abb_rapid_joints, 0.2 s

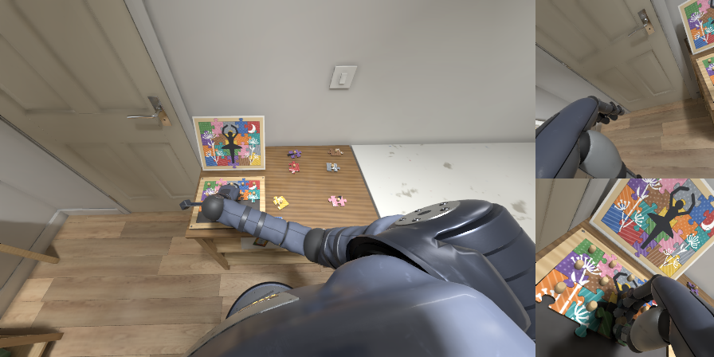R joints 18 2 -46 90 -24 -89 70, 506 -45 36, 3 -5 -100, 89 -46 5, 6, tips 15 37 124, 24 57 125, 6 59 125, -10 40 65, -22 39 58. L joints 48 117 -36 143 89 -55 42, 351 356 385, 0 0 -100, -100 0 0, 96, tips 15 12 123, 21 -106 124, 4 -106 125, -13 -107 122, -28 -104 102. Torso joints 797. Base. Head -26 54. Camera 116 -32 698, 53 -26 -81, -44 -90 0
T_ROB_R: MoveAbsJ [17.9,2.0,-45.7,89.8,-24.2,-89.4,69.9], vmax, fine, tool0;
T_ROB_R: g_MoveTo 6.5;
T_ROB_R: Set_thumb [14.9,36.8,124.2];
T_ROB_R: Set_index [24.3,57.4,125.2];
T_ROB_R: Set_middle [6.2,59.1,125.4];
T_ROB_R: Set_ring [-10.2,39.9,64.8];
T_ROB_R: Set_little [-21.7,39.4,58.5];
T_ROB_L: MoveAbsJ [48.0,117.0,-36.4,142.7,88.6,-54.9,41.8], vmax, fine, tool0;
T_ROB_L: g_MoveTo 96.0;
T_ROB_L: Set_thumb [15.0,12.0,123.1];
T_ROB_L: Set_index [21.1,-105.7,124.2];
T_ROB_L: Set_middle [4.0,-106.2,125.3];
T_ROB_L: Set_ring [-12.5,-106.9,121.5];
T_ROB_L: Set_little [-28.1,-104.4,102.2];
Set_torso [796.5];
Set_base [0.0,0.0,0.0];
Set_head [-25.9,54.0];

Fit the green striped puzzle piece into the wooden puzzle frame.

T_ROB_R: MoveAbsJ [17.7,2.0,-45.8,89.0,-24.6,-88.8,70.3], vmax, fine, tool0;
T_ROB_R: g_MoveTo 2.9;
T_ROB_R: Set_thumb [14.9,39.3,123.4];
T_ROB_R: Set_index [24.0,56.5,124.8];
T_ROB_R: Set_middle [6.2,57.8,124.8];
T_ROB_R: Set_ring [-10.2,40.0,64.8];
T_ROB_R: Set_little [-21.4,39.4,58.4];
Set_base [0.0,-0.1,0.0];
